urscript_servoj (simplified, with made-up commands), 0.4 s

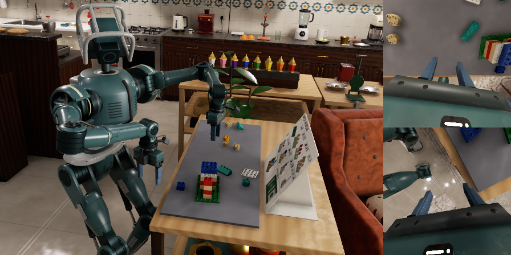R joints 95 42 -102 124 -92 80 -7, 354 -130 86, 0 0 -100, 100 0 0, 75. L joints 103 56 -101 109 -83 87 61, 434 248 145, 0 -1 -100, 14 -99 1, 46. Torso joints 371. Base. Camera 1107 -1067 811, -48 79 -39, 85 53 3
right: servoj([1.6647, 0.7282, -1.7877, 2.1703, -1.6038, 1.3997, -0.1285])
right: rq_move(82)
left: servoj([1.7992, 0.9806, -1.7665, 1.9099, -1.4492, 1.5155, 1.0592])
left: rq_move(148)
set_torso([0.371])
set_base([0.000, 0.000, 0.0000])

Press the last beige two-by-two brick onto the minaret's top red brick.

left: servoj([1.7989, 1.2690, -1.7639, 1.9599, -1.4959, 1.5699, 0.6502])
set_base([0.000, 0.000, 0.0002])
